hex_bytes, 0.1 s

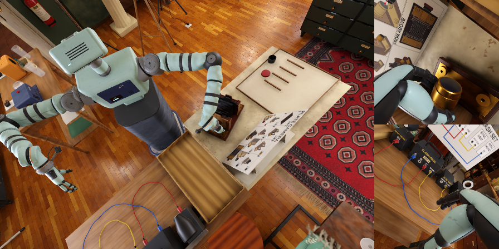R -711 716 86, 0 100 0, 51 0 -86, 81, tips 13 -10 103, 18 89 104, 3 90 105. L -15 932 398, -16 78 60, -75 -49 45, 47, tips 13 -9 105, 20 -68 105, 6 -68 106. Base. Camera 1037, -18 89 41, 98 20 0

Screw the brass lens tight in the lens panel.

7FB8038048008008000008008008008008008008008008008008087FC9FE80271259E8007F2801800800800800800800800800800
